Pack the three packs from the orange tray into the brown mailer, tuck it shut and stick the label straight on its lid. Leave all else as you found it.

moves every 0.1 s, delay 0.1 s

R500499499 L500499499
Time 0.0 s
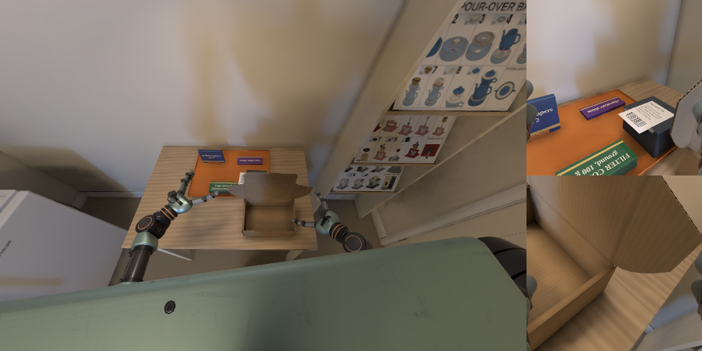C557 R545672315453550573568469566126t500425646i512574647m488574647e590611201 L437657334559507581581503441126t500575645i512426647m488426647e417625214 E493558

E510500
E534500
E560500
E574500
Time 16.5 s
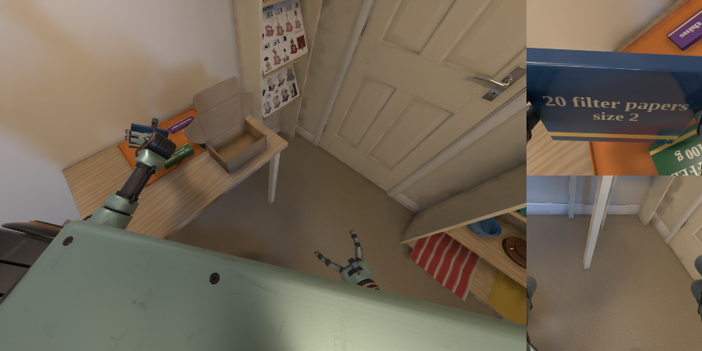C557 R567671278479550584586469540126t500425646i512574647m488574647e576600161 L386633370438549561573564523126t500575645i512431647m488431647e397613260 E512558

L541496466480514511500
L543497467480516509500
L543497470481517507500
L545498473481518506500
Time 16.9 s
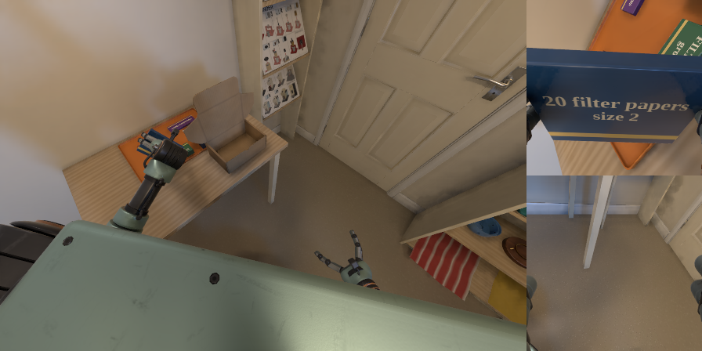C557 R567671278479550584586469540126t500425646i512574647m488574647e576600161 L404631356445559559565575485126t500575645i512431647m488431647e404619253 E512558

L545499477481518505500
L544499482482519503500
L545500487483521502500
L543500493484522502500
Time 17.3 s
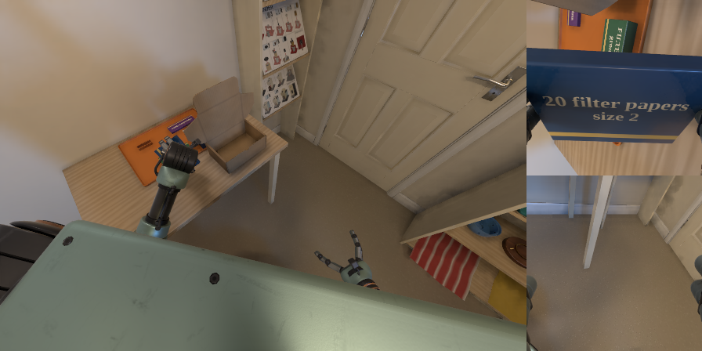C557 R567671278479550584586469540126t500425646i512574647m488574647e576600161 L423632348458572556551569449118t500569647i512435648m488435648e423627250 E512558

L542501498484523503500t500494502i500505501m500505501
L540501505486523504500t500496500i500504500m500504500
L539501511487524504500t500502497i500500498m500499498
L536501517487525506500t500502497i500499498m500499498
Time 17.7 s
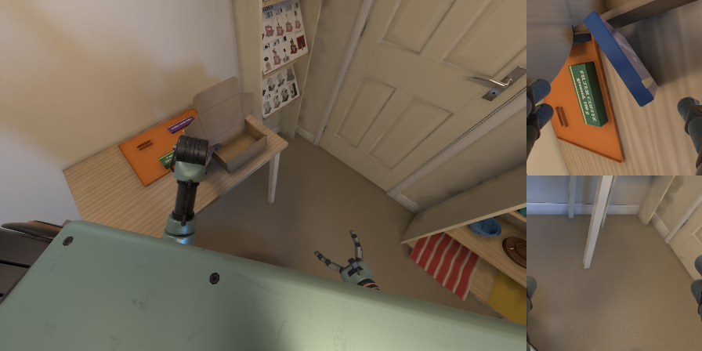C557 R567671278479550584586469540126t500425646i512574647m488574647e576600161 L442632350473582551524557422106t500563648i512440648m488440648e443629256 E512558

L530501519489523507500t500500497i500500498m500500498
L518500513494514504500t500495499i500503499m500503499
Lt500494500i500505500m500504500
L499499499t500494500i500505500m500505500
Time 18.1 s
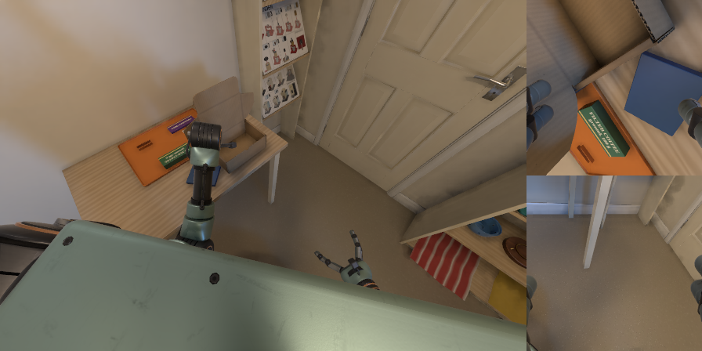C557 R567671278479550584586469540126t500425646i512574647m488574647e576600161 L450633355479585548503549413103t500561646i512442646m488441647e451627262 E512558

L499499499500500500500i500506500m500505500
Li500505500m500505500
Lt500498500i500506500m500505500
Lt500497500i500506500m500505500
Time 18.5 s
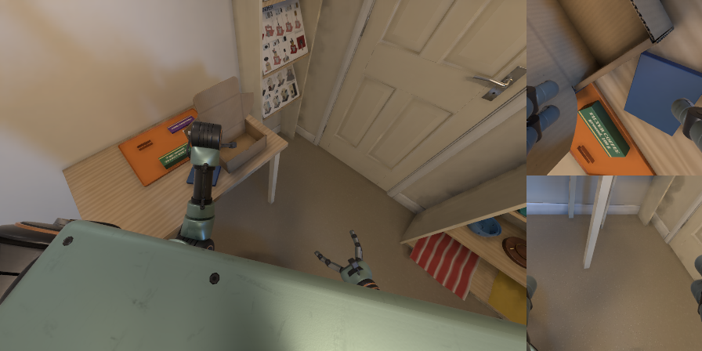C557 R567671278479550584586469540126t500425646i512574647m488574647e576600161 L450633355479585548503549413092t500557646i512448646m488447647e452627263 E512558

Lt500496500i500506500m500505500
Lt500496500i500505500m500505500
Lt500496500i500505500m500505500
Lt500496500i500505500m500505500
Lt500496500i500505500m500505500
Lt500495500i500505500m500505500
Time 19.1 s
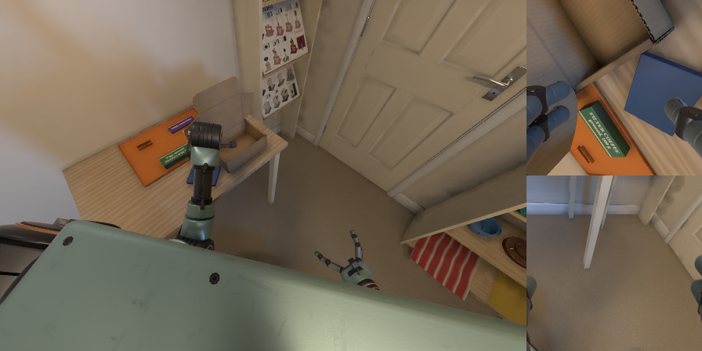C557 R567671278479550584586469540126t500425646i512574647m488574647e576600161 L450633355479585548503549413076t500550646i512458646m488456647e452627263 E512558

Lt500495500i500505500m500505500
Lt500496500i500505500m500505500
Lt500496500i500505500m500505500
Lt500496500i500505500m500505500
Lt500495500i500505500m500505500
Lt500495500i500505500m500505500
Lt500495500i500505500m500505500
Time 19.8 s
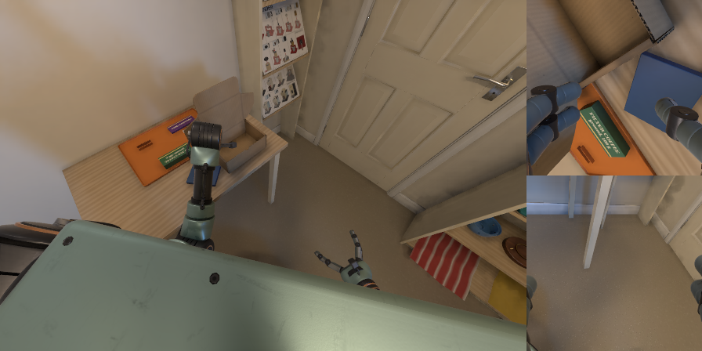C557 R567671278479550584586469540126t500425646i512574647m488574647e576600161 L450633355479585548503549413057t500540646i512468646m488466647e452627263 E512558

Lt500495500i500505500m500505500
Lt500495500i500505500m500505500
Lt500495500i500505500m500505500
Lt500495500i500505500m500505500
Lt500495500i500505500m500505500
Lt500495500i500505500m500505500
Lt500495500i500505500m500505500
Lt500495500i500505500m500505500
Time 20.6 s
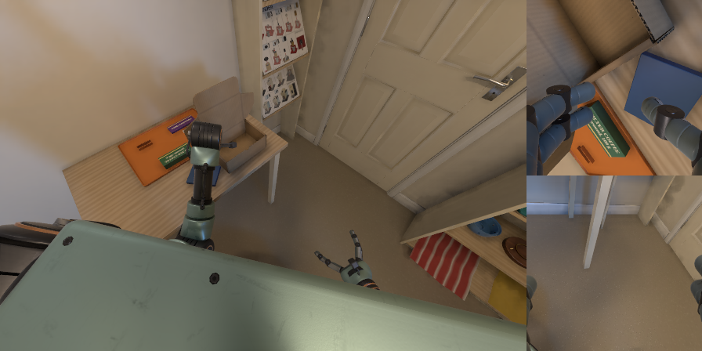C557 R567671278479550584586469540126t500425646i512574647m488574647e576600161 L450633355479585548503549413036t500530646i512478646m488476647e452627263 E512558

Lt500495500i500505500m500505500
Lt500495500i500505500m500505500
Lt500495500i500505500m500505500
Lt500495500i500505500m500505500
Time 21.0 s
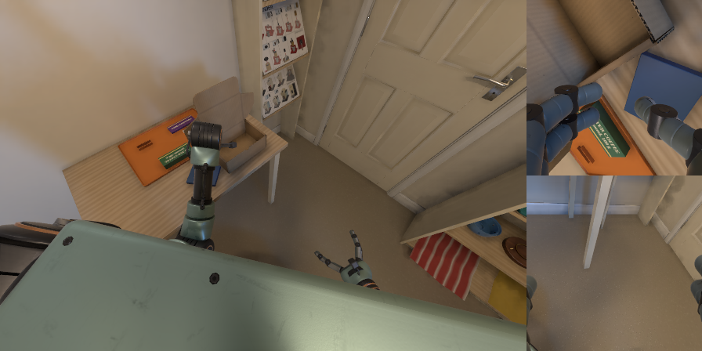C557 R567671278479550584586469540126t500425646i512574647m488574647e576600161 L450633355479585548503549413025t500524646i512484646m488482647e452627263 E512558

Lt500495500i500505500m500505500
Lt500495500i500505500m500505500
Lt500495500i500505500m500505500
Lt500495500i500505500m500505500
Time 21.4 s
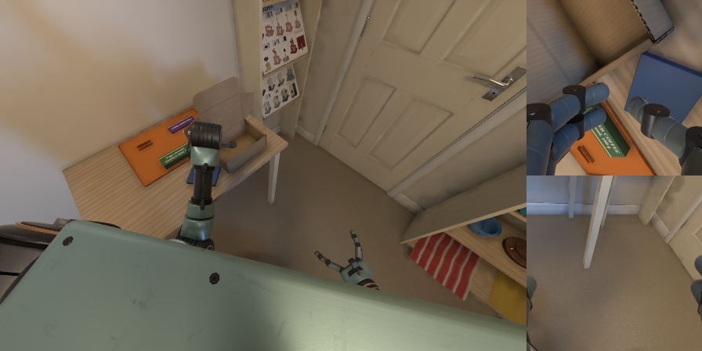C557 R567671278479550584586469540126t500425646i512574647m488574647e576600161 L450633355479585548503549413013t500518646i512489647m488487647e452627263 E512558

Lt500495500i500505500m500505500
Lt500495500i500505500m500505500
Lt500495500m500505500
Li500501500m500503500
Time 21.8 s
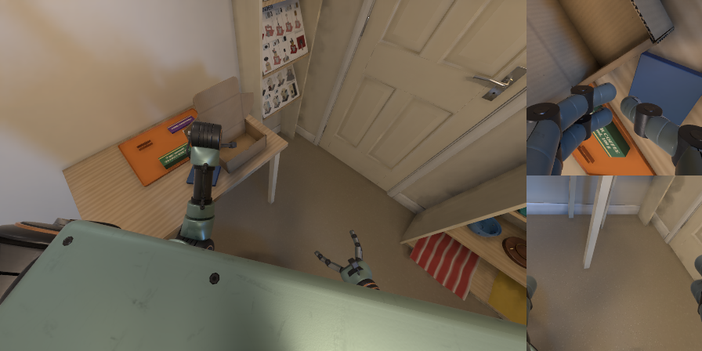C557 R567671278479550584586469540126t500425646i512574647m488574647e576600161 L450633355479585548503549413002t500512646i512495647m488493647e452627263 E512558

Lt500510504i500487504m500489504
Lt500532507i500465507m500470507
Lt500550504i500444503m500448504
Lt500548497i500447497m500449498
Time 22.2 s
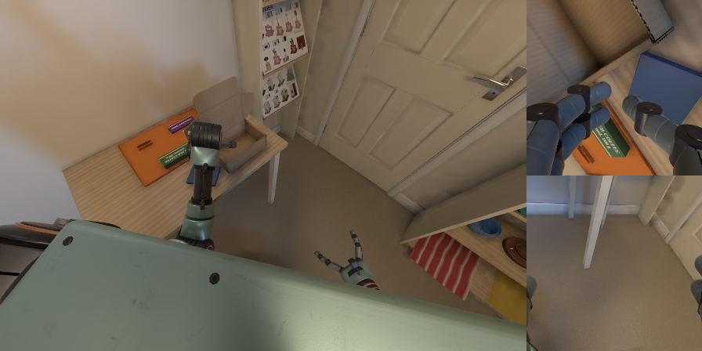C557 R567671278479550584586469540126t500425646i512574647m488574647e576600161 L450633355479585548503549413037t500530652i512475653m488477653e452627263 E512558

Lt500533494m500464495
Lt500520494i500479494m500478494
Lm500487496
Lt500504498
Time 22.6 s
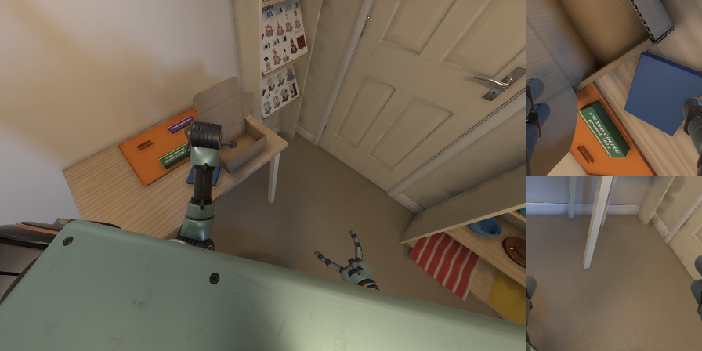C557 R567671278479550584586469540126t500425646i512574647m488574647e576600161 L450633355479585548503549413125t500572647i512429648m488432649e452627263 E512558

Lt500502499i500498499
L497501498499500500500t500499500i500501500m500500499
L491507495496501500500t500495502i500504501m500504501
L483514491493502499500t500499500i500501500m500500499
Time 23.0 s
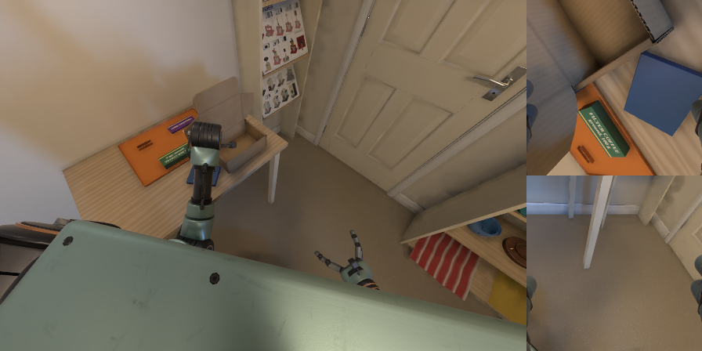C557 R567671278479550584586469540126t500425646i512574647m488574647e576600161 L449633355479586547503548412126t500574646i512427647m488427647e449627263 E512558

L474520486489504499500t500496501i500502501m500502501
L469525484485505498500t500502499i500499499m500499499
L468528485481505497500t500499500i500501500m500501500
L470529488479505496500t500496501i500504501m500504501
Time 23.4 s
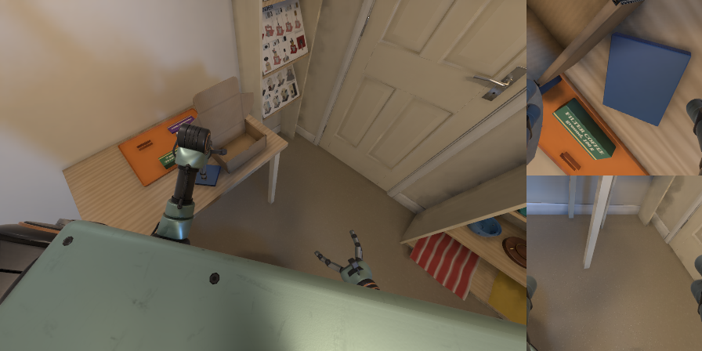C557 R567671278479550584586469540126t500425646i512574647m488574647e576600161 L439643349483593531498531405126t500571646i512429647m488429647e425625265 E512558

L478526496480506494500t500501500i500500499m500500499
L487521505484506492500t500502499i500499499m500499499
L495515511488504492500i500498499m500498499
L500509513493503493500
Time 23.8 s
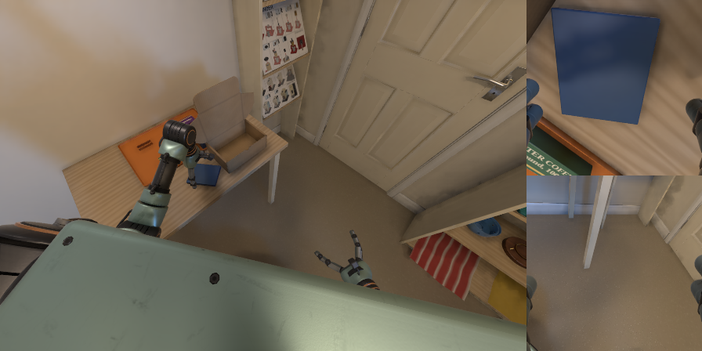C557 R567671278479550584586469540126t500425646i512574647m488574647e576600161 L431654348493600506492505400125t500572646i512429647m488429647e415619273 E512558

L502504510496502495500
L501501506498501497500
hold
hold
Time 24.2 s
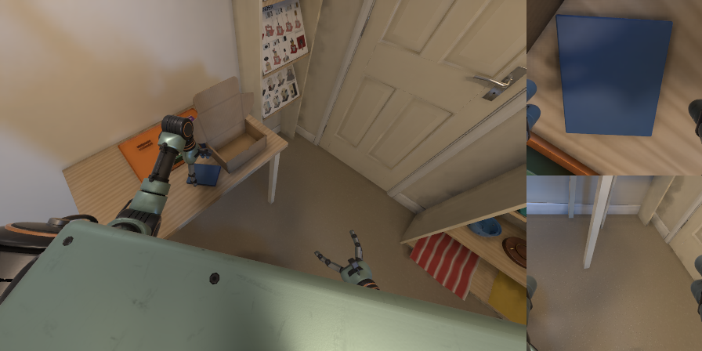C557 R567671278479550584586469540126t500425646i512574647m488574647e576600161 L431656352500600499489499401126t500572646i512429646m488429646e416618277 E512558

L500511499
L501522499501499500500
L501524498
L500519499
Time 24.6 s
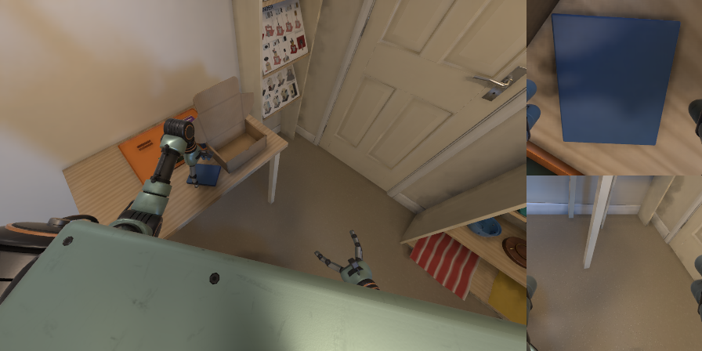C557 R567671278479550584586469540126t500425646i512574647m488574647e576600161 L431663352500600500490500400126t500572646i512429646m488429646e417619275 E512558

L500514499
L500509499
L500504499
L500503499
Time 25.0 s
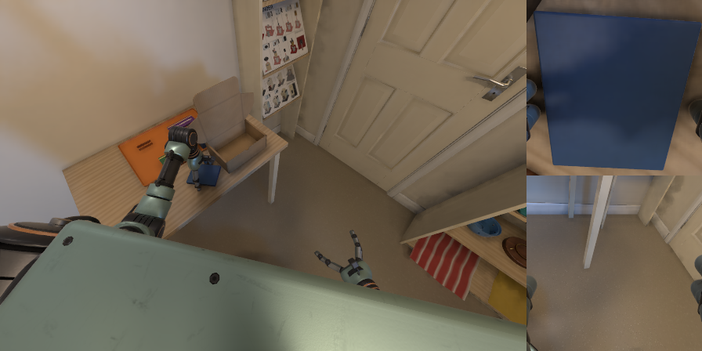C557 R567671278479550584586469540126t500425646i512574647m488574647e576600161 L431668352500600500490500400126t500573645i512429646m488429646e418620274 E512558

hold
hold
L500500499
L500498499
L500498499
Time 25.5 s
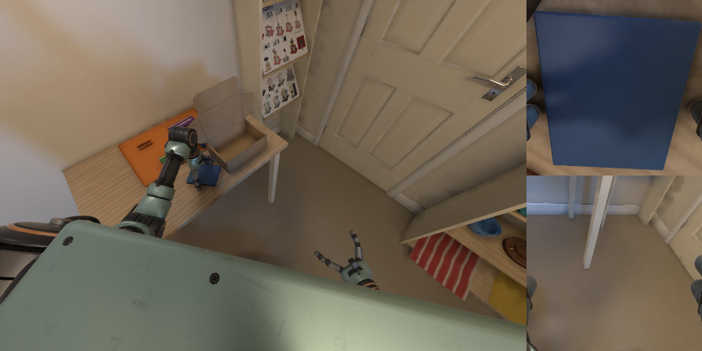C557 R567671278479550584586469540126t500425646i512574647m488574647e576600161 L431667352500600500490500400126t500573645i512429646m488429646e418620274 E512558

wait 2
Lt500494500i500505500m500506500
hold
Li500505500m500505500
Lt500497500i500505500m500505500
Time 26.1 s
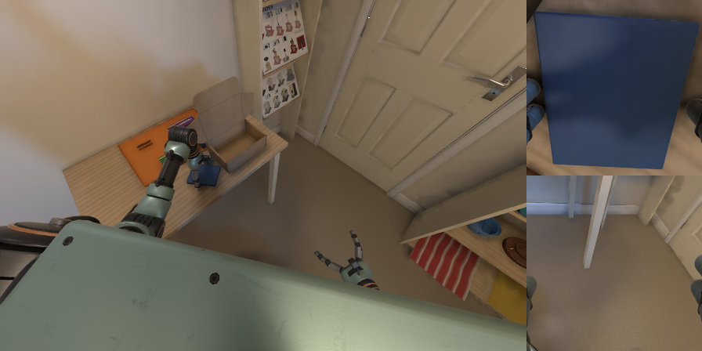C557 R567671278479550584586469540126t500425646i512574647m488574647e576600161 L431667352500600500490500400114t500567645i512435647m488436647e418620274 E512558

Lt500497500i500505500m500505500
Lt500497500i500505500m500505500
Lt500497500i500505500m500505500
Lt500497500i500505500m500505500
Lt500496500i500505500m500505500
Lt500496500i500505500m500505500
